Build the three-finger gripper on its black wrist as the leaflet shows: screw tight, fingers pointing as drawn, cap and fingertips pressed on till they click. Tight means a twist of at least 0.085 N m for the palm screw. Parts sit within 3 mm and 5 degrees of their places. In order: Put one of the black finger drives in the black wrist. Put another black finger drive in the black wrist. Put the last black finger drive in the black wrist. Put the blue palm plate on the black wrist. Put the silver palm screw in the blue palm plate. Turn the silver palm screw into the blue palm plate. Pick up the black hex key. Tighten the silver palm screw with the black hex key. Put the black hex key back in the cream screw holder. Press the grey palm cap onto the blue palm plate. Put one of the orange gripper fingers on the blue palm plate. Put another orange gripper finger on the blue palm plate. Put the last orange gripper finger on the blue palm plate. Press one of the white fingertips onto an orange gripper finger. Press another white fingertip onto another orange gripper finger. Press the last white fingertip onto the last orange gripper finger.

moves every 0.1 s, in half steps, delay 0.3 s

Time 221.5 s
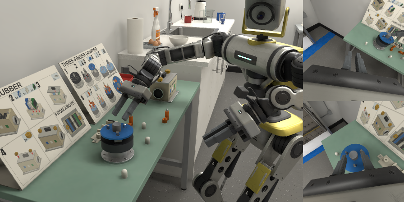C523 R473616482449567446428500569043e507591582 L536604418418558497496500600013e652574407

R514520605495474502500
R512526604495474502500e562476618
R511532601495474502500e568470605
R511540600495474502500e570472589
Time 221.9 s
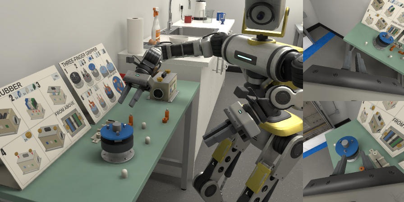C523 R477614502456564437419501558043e513590607 L536604418418558497496500600013e652574407

R509544594495476502500e563474569
R506546587495478502500
R503550568497482503500
R499550545497488503500
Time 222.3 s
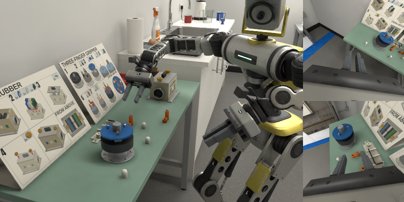C523 R480621524468561427409501541043e527585630 L536604418418558497496500600013e652574407

R498546521497490501500
R498536506
R499522497500496500500
R501510498
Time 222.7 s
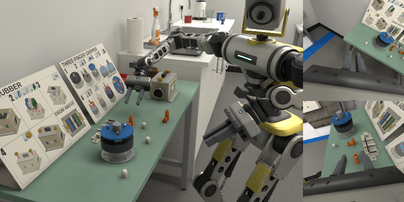C523 R481631539476558422405500530043e536582638 L536604418418558497496500600013e652574407

hold
hold
R500512494502498501500
R499526487
